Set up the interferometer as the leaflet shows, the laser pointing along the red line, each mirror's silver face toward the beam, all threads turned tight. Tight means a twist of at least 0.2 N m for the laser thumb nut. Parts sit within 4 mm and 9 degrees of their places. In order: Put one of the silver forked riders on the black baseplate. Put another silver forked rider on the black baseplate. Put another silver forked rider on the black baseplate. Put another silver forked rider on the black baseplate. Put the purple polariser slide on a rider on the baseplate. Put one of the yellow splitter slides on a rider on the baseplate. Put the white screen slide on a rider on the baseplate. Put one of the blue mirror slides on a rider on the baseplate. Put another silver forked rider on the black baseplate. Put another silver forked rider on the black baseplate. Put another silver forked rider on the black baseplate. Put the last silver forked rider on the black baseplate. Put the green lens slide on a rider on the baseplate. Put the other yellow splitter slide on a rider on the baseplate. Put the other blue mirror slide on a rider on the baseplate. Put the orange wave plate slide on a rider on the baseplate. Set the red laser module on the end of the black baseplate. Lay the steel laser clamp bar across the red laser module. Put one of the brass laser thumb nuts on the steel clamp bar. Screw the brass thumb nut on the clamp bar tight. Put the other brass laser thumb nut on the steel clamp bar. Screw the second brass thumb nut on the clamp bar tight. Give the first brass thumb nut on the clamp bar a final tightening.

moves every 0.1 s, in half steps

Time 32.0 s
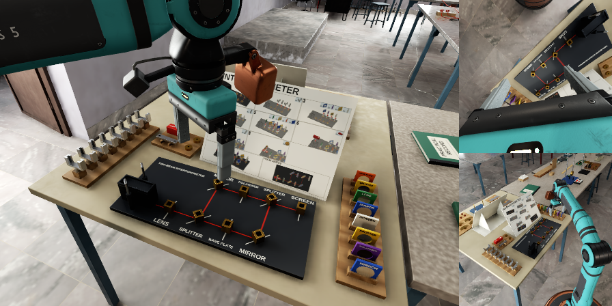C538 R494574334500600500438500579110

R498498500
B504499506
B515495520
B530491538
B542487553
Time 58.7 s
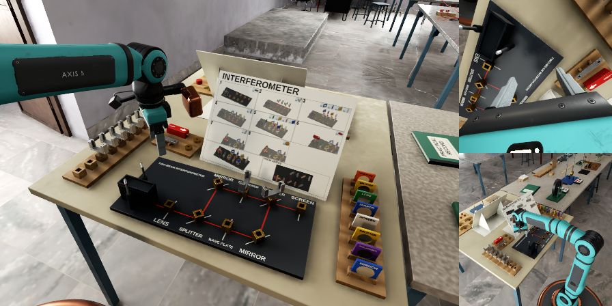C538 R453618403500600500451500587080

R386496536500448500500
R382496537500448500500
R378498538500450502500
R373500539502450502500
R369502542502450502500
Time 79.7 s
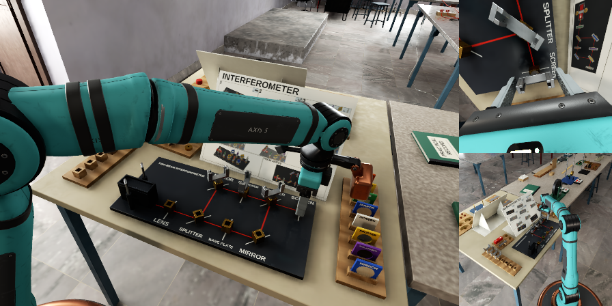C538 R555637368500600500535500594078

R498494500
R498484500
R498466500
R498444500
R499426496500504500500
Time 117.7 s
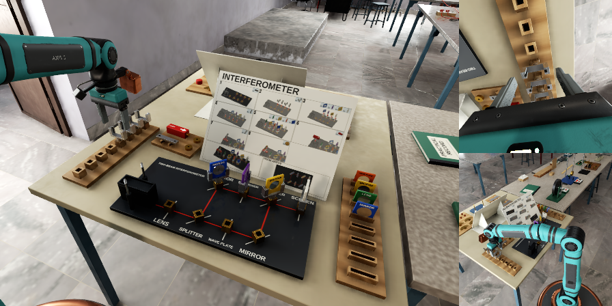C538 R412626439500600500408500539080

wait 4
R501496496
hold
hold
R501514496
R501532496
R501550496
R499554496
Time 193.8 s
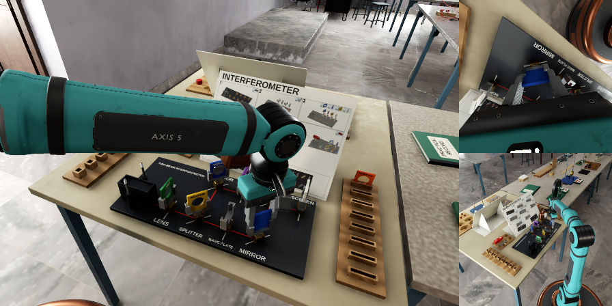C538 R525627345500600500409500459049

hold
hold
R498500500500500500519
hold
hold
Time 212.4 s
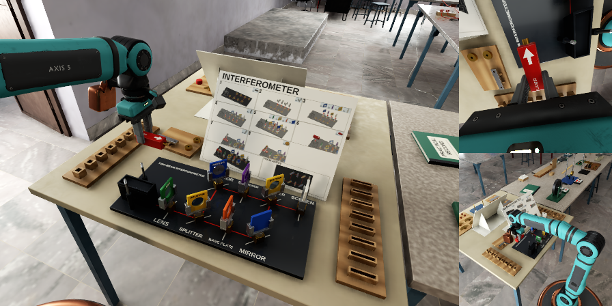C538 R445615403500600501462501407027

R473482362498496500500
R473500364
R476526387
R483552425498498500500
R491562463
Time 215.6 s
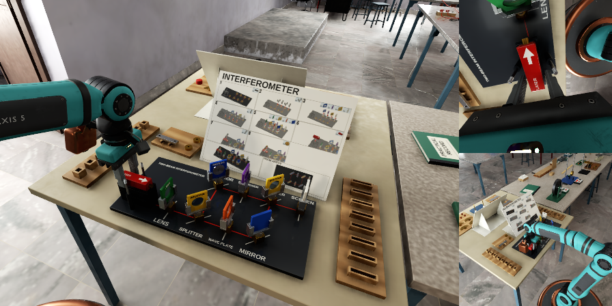C538 R441629377499600500464500407038

R500480498
R500462498
R500452502
R504450529
R509456563500502498500
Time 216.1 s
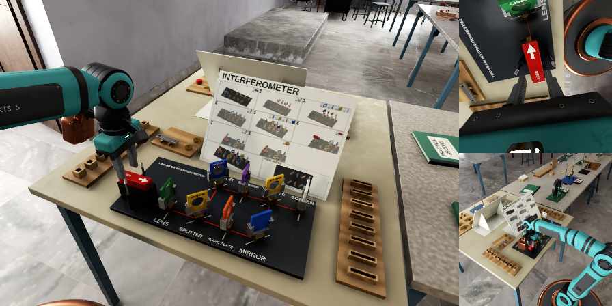C538 R441621379499600501464500407038

R516476599500504500500
R520494621500506500500
R522510631500508500500
R521518633500508500500
R521522633500508500500
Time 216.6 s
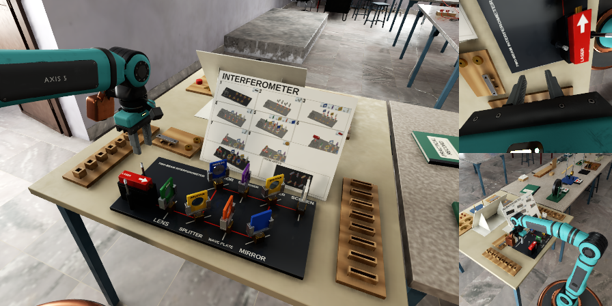C538 R445621404500600500460499408038

R521526635502508500500
R521528633502508498500
R521532633502506498500
R522536631502506498500
R521542625502506500500
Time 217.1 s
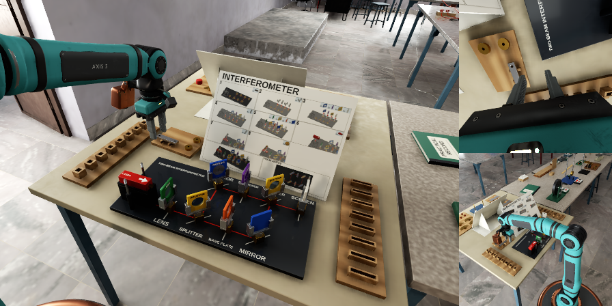C538 R450628431500600500455500411038

R517548604
R512552578500504500500
R507546544
R504536519
R501520504
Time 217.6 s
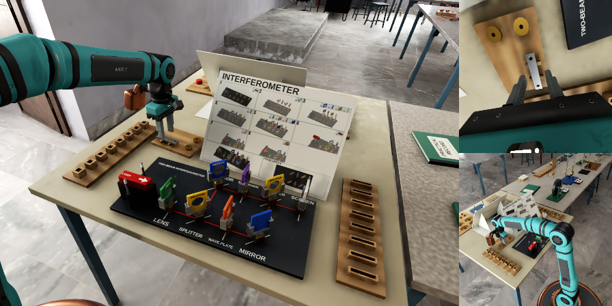C538 R451637444500600499453499412038

hold
hold
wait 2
R500510500
R500520502
R500526502
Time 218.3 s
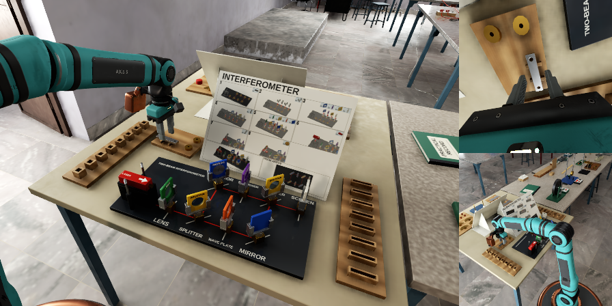C538 R451640445500600500453500412038

R498522500
R498512498
hold
R500500498
hold
hold
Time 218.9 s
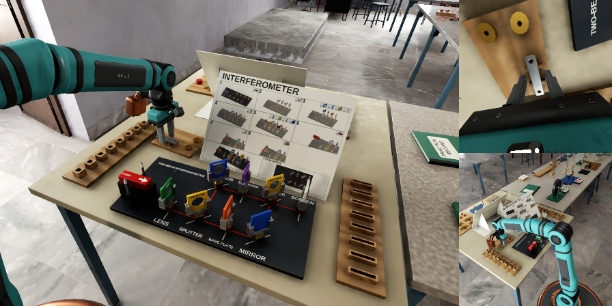C538 R451643445500600500453500412038

R500498498500500500462
hold
hold
hold
R500492498
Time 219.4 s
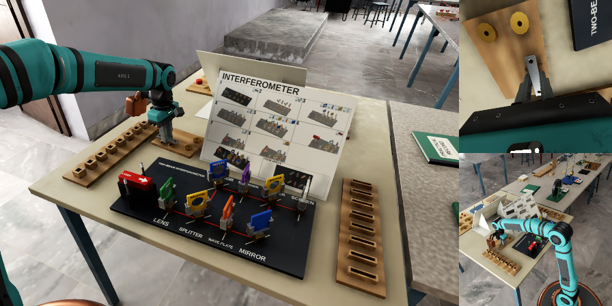C538 R451643445500600500453500412017

R500486498
R500474498
R498462498
R499448485502506500500
R495436464502518500500
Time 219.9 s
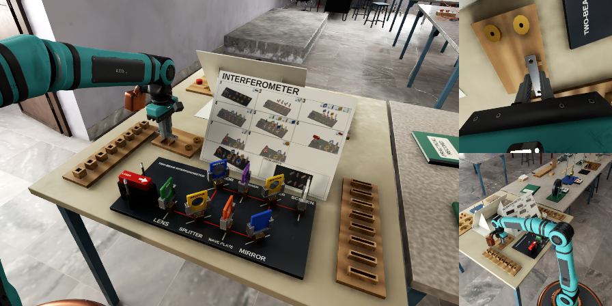C538 R451637444500600500452500412017

R495430436500534500500
R492432409500548500500
R490438390500560500500
R488444381500570500500
R488448379500576500500
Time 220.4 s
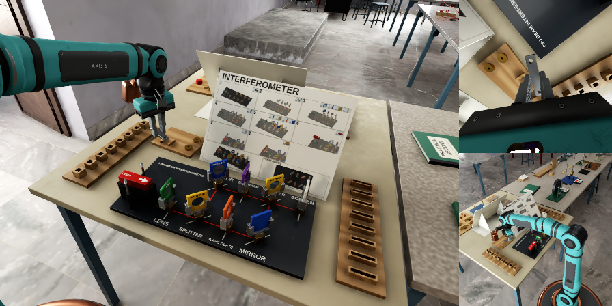C538 R450625425500600500423500436017

R488454381500578500500
R489458383500580500500
R487460383500580502500
R488460381500580500500
R489460377500578500500
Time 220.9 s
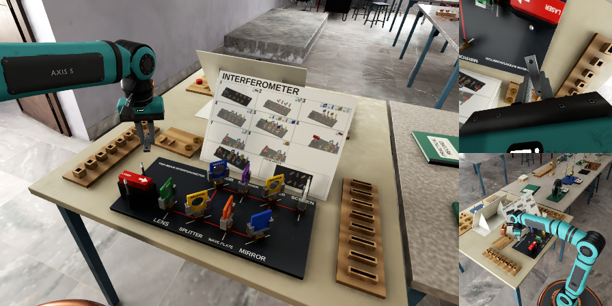C538 R448617401500600501401500488017

R487462375498574500500
R487468375498568500500
R487482385498558500500
R490498402500544500500
R492514429500530500500
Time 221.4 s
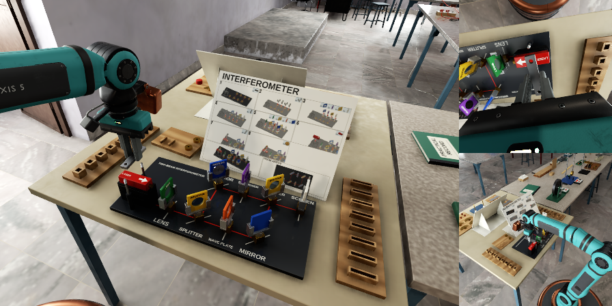C538 R446613378500600501405500531017

R496524460
R497522483
R499514496
hold
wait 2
R498504498
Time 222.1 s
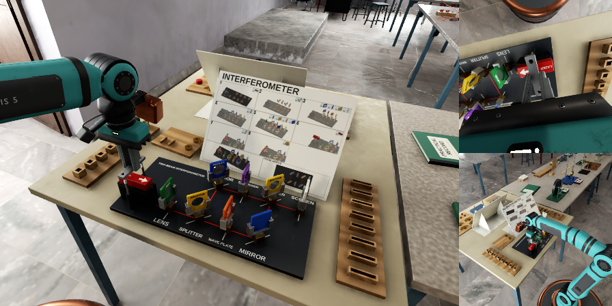C538 R445616375500600500406500535017

R498508498
R498514498
R498516498
R498522498
R500526498
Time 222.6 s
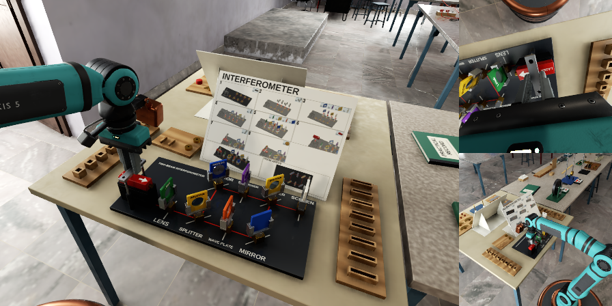C538 R445619375500600500406500535017

R500528498
R500526498
R498518498
R498510498
hold
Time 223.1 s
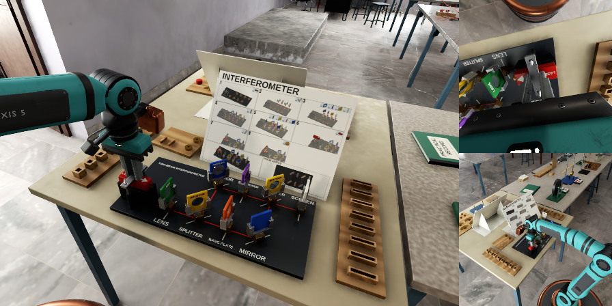C538 R445624375500600500406500535017

hold
R498502498500500500526
hold
hold
hold
R498496500
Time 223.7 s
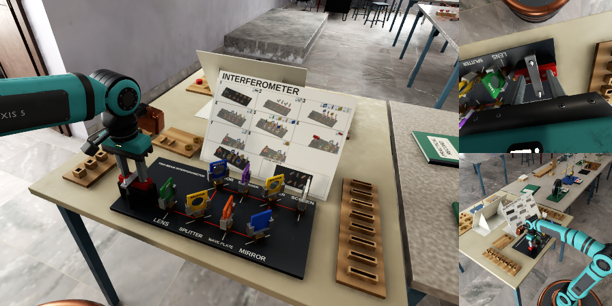C538 R445624375500600500406500535043

R498490500
R498482500
R500470500
R503464513500494500500
R508460540500480500500
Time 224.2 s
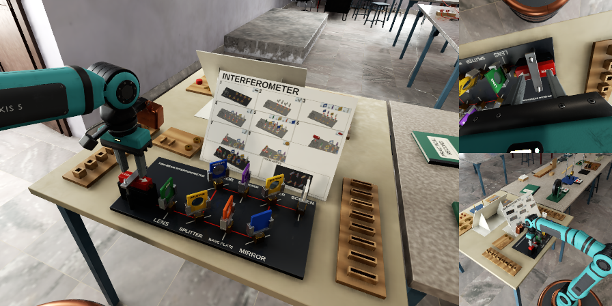C538 R446620376500600500406500534043

R515470575500462500500
R520488602500444500500
R523508615500432500500
R525518617500424500500
R524524613500420500500
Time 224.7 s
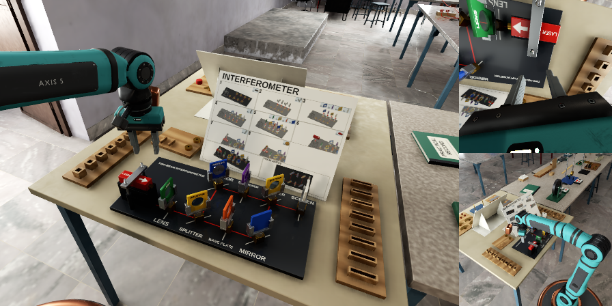C538 R450619397500600500400500492043

R525526607500418500500
R528526602502418500500
R534526601502418500500
R543526599502420500500
R552528596500420500500
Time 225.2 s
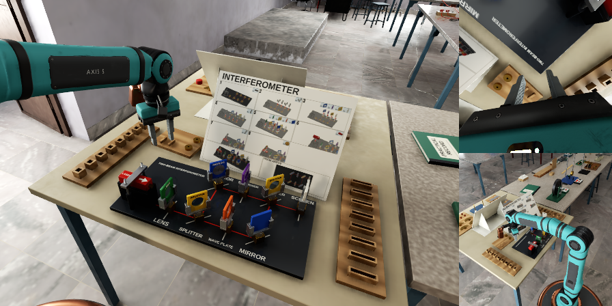C538 R456625418500600500421500438043

R564530593500422500500
R576536585500424500500
R575544571502434500500
R561554549502448498500
R539554530502466498500
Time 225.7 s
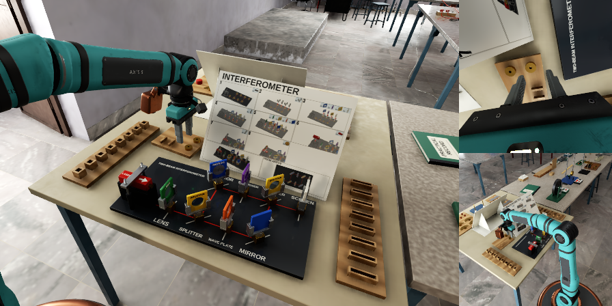C538 R470634434499600500458500409043

R520546514
R507530504
hold
R498504498500500500500
hold
hold
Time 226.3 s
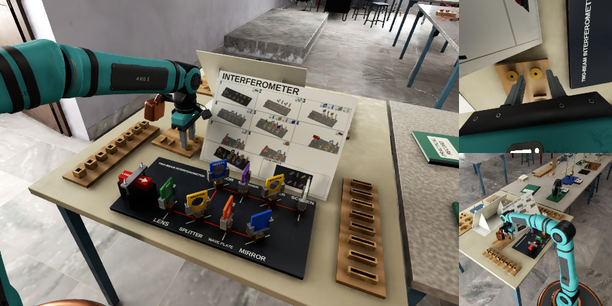C538 R472640435500600500463500407043

R500512498
R501526496
R501534496
R499530496
hold
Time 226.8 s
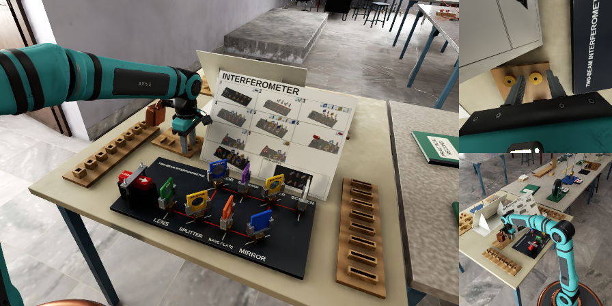C538 R472645435500600500463500407043

R498508498
hold
hold
hold
hold
R500496498500500500460
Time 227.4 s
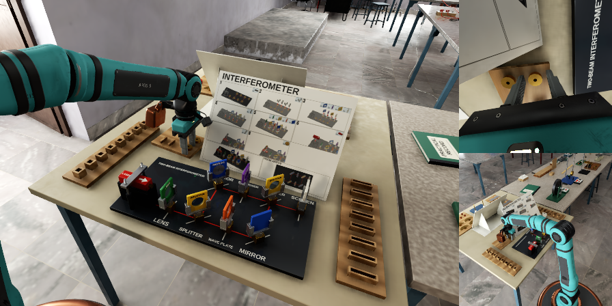C538 R472646435500600500463500407043

R500496498500500500460
R500496498500500500460
R498498498500500500490
R498494498500500500490
R498486498500500500490
R500474498
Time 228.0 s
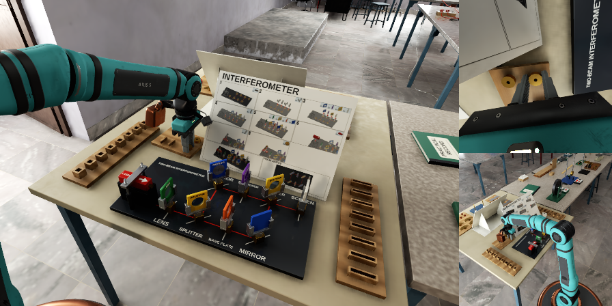C538 R472645435500600500463500407026

R500462498
R494448489500494500500
R485436472500482500500
R476426448500466500500
R466426426500452500500
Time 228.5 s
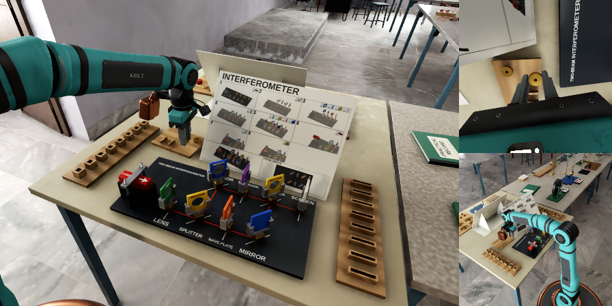C538 R469634430500600500474500403026

R460428408500440500500
R453434400500430500500
R452440398498426500500
R452444398498422500500
R452448398498422500500
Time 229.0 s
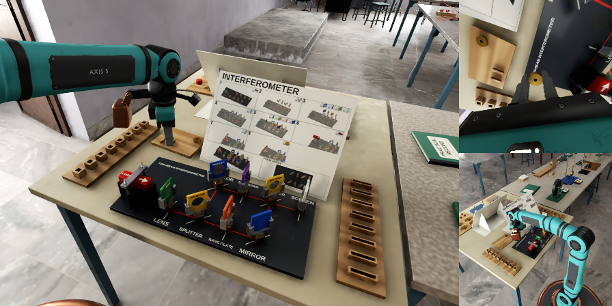C538 R461621410500600500523500403026

R452450396498422500500
R450452394500426500500
R449458389498430500500
R454470398500442500500
R459490412498454500500
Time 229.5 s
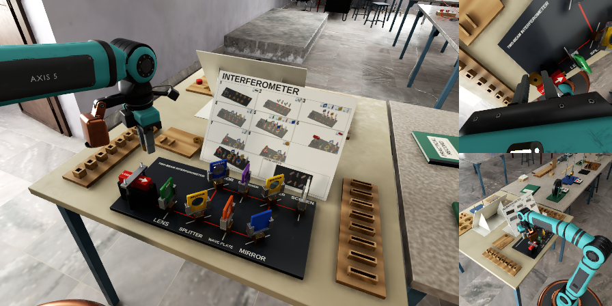C538 R451613389500600501567501426026

R472508439498470500500
R483522464
R493522484
hold
R498504498
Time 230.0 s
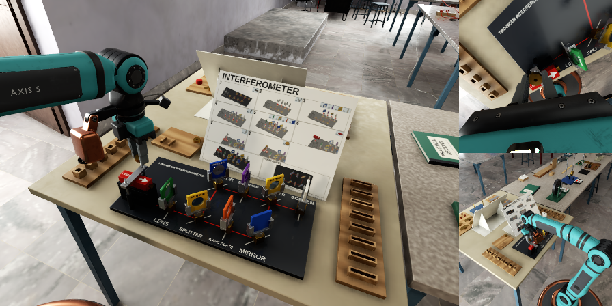C538 R448616383500600500574500432026

hold
hold
R498504500
R498508500
R498514500
R498516498
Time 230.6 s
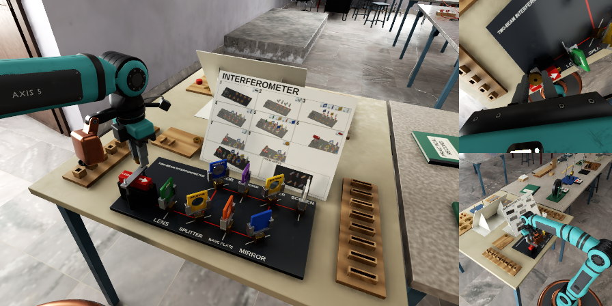C538 R448618383500600500574500432026

R498520498
R498522498
R500524498
hold
hold
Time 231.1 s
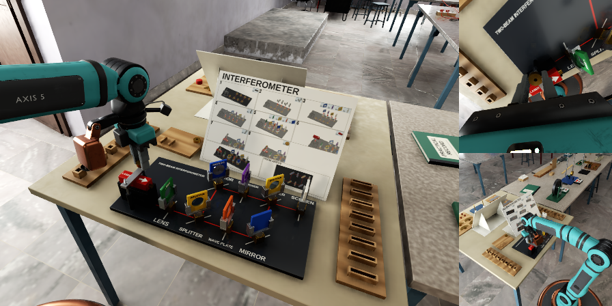C538 R448621383500600500574500432025

hold
R496502497500516500500
R496502497500536500500
R496502497502574500500
R498502498502608502500
R498502498502632502500
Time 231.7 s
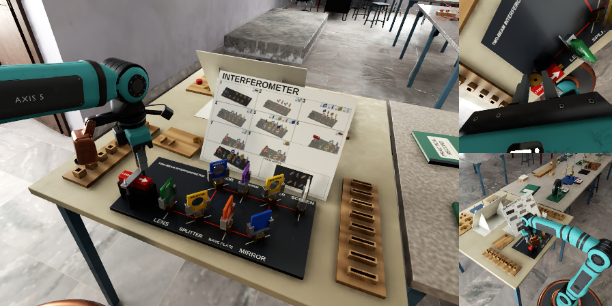C538 R448621383501600500548500412025

R498502498502642502500
R498502498500646500500
R498502498500646500500
R498502498502646500500
R498502498502646500500
